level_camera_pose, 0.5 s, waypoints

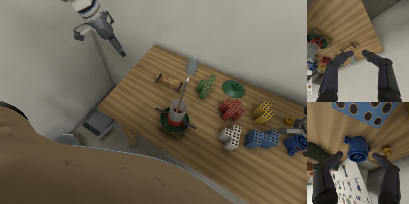R 546 531 138, 45 89 -6, 12 0 99, 75, tips 0 -46 146, 0 45 146. L -117 359 425, 31 94 16, -45 0 89, 20, tips 0 18 146, 0 -18 146. Base. Head 23 60. Camera 590, 0 87 50, 100 0 0
R636633284545589494512500599075t500500500i500500500 L471590356531594516455500589020t500500500i500500500 B500500500 E500500

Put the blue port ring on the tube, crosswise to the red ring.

R639637284545589495511500599072t500503500i500497500 L471590356531594515456500590020i500501500 B500500499
